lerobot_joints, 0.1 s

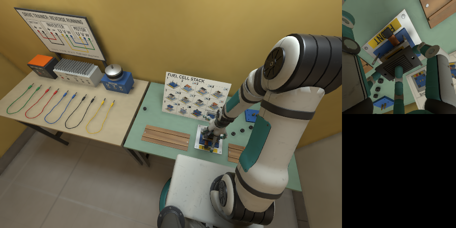R joints -6 29 138 -3 9 8, 409 35 98, 7 0 -100, 100 1 7, 144, tips 0 -119 127, 56 -16 147, 68 94 130, 2 -4 136, -55 -16 147. Torso joints 838. Base. Camera 8 204 909, 50 13 -86, 25 -97 0
{"j1.pos": -5.9, "j2.pos": 29.1, "j3.pos": 138.1, "j4.pos": -2.7, "j5.pos": 9.0, "j6.pos": 8.0, "grip.pos": 91, "thumb_x.pos": 0.0, "thumb_y.pos": -119.0, "thumb_z.pos": 127.1, "index_x.pos": 55.9, "index_y.pos": -16.2, "index_z.pos": 147.1, "middle_x.pos": 68.3, "middle_y.pos": 94.0, "middle_z.pos": 130.0, "ring_x.pos": 2.3, "ring_y.pos": -3.8, "ring_z.pos": 136.3, "little_x.pos": -55.3, "little_y.pos": -16.1, "little_z.pos": 147.1, "t1.pos": 838.5, "forward.pos": 0.0, "left.pos": 0.0, "turn_left.pos": 0.0}

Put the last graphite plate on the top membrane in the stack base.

{"j1.pos": -6.0, "j2.pos": 30.5, "j3.pos": 138.3, "j4.pos": -4.0, "j5.pos": 6.7, "j6.pos": 9.3, "grip.pos": 91, "thumb_x.pos": 0.0, "thumb_y.pos": -118.7, "thumb_z.pos": 127.9, "index_x.pos": 42.9, "index_y.pos": -15.0, "index_z.pos": 146.1, "middle_x.pos": 68.8, "middle_y.pos": 94.7, "middle_z.pos": 129.2, "ring_x.pos": 2.2, "ring_y.pos": -3.5, "ring_z.pos": 136.5, "little_x.pos": -42.9, "little_y.pos": -14.2, "little_z.pos": 146.0, "t1.pos": 838.5, "forward.pos": 0.0, "left.pos": 0.0, "turn_left.pos": 0.0}
